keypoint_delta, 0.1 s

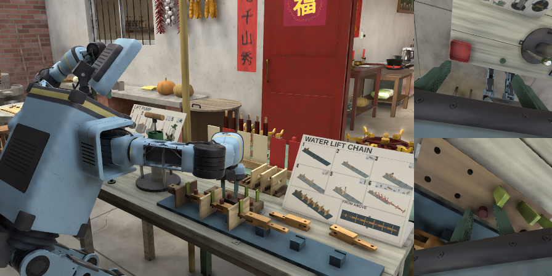R 78 618 1286, 0 100 0, 100 0 9, 37. L -506 281 1694, 0 100 0, 76 0 -65, 110. Base. Camera 648, -1 29 96, 100 2 0

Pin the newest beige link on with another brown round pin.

R500499500537500503463500497 L500500500 B500500500
